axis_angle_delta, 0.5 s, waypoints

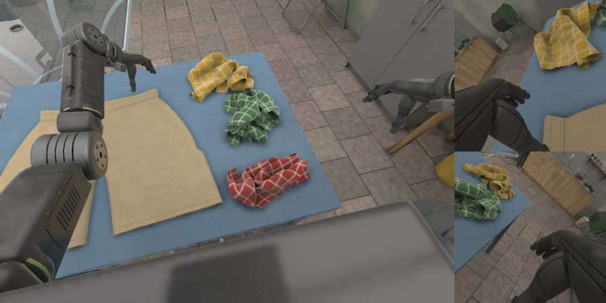R 349 -436 965, -1 5 -100, 100 4 -1, 81, tips 13 -10 103, 18 89 104, 3 90 105, -11 90 102, -24 88 86. L 703 148 873, 0 0 -100, -76 65 0, 81, tips 13 10 103, 18 -89 104, 3 -90 105, -11 -90 102, -24 -88 86. Base. Head -12 60. Camera 118 -15 1330, 49 -10 -87, -21 -98 0

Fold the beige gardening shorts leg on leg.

right position: 3.0 13.2 -6.2; rotation: 0.57 -0.02 0.82 21.5
head: -0.2 -0.1
